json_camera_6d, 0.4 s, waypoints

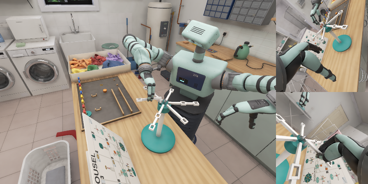R 53 28 571, 1 97 26, 13 26 -96, 3, tips 12 30 104, 16 45 105, 3 46 105. L 324 105 436, -2 81 59, 97 15 -17, 81, tips 13 10 103, 18 -89 104, 3 -90 105. Base. Camera 647, 2 -80 -60
{"right": {"position": [0.053, 0.028, 0.571], "rotation": [0.992, -0.039, 0.120, 0.126, 0.257, -0.958], "gripper": 0.003, "thumb": [0.012, 0.030, 0.104], "index": [0.016, 0.045, 0.105], "middle": [0.003, 0.046, 0.105]}, "left": {"position": [0.324, 0.105, 0.436], "rotation": [0.223, -0.573, 0.788, 0.975, 0.151, -0.165], "gripper": 0.081, "thumb": [0.013, 0.010, 0.103], "index": [0.018, -0.089, 0.104], "middle": [0.003, -0.090, 0.105]}, "base": [0.000, 0.000, 0.000]}

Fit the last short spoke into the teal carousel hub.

{"right": {"position": [0.053, 0.027, 0.577], "rotation": [0.999, 0.017, 0.032, 0.024, 0.373, -0.927], "gripper": 0.000, "thumb": [0.013, 0.048, 0.097], "index": [0.017, 0.032, 0.099], "middle": [0.004, 0.040, 0.102]}, "left": {"position": [0.324, 0.105, 0.436], "rotation": [0.223, -0.573, 0.789, 0.975, 0.150, -0.166], "gripper": 0.081, "thumb": [0.013, 0.010, 0.103], "index": [0.018, -0.089, 0.104], "middle": [0.003, -0.090, 0.105]}, "base": [0.000, 0.000, 0.000]}
